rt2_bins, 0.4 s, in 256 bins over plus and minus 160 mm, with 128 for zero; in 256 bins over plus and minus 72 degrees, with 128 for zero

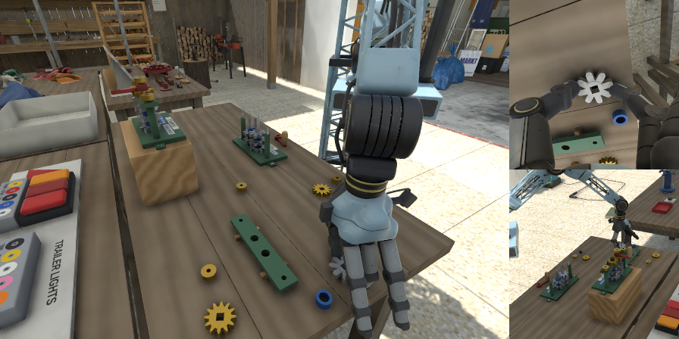R 812 -1 23, 0 0 -100, 86 51 0, 43, tips 0 -34 175, 30 119 162, 0 33 177, -30 119 162. Base. Camera 1179 -36 436, -79 -31 -52, -36 93 -2

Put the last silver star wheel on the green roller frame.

0 122 123 151 128 128 125 209 128 129 128 128 121 132 128 127 128 128 123 132 128 128 128
